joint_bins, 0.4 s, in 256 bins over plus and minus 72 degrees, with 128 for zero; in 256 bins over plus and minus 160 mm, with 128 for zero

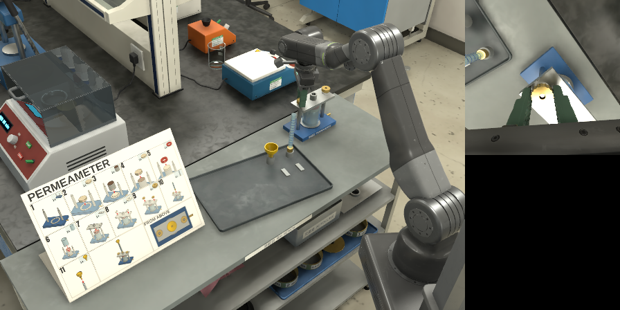R joints -27 51 56 0 73 117, 655 229 142, 0 0 -100, 100 1 0, 29. Torso joints 478. Base. Camera -779 572 1140, 76 -6 -65, -7 -100 1

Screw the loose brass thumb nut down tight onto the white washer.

128 128 128 128 128 128 104 128 128 128 128
